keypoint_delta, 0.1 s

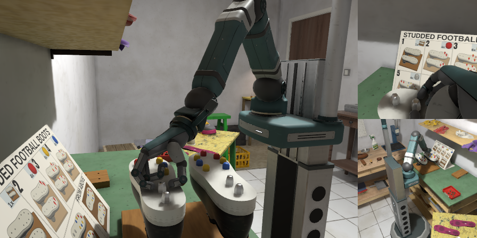R -29 227 453, 13 77 -63, -98 0 -20, 13, tips 15 28 106, 17 67 108, 6 44 68. Base. Camera 409, 0 19 98, 100 -1 0

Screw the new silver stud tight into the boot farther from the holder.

R500493500500500500500500499t501500500i500500500m500500505 B500500500
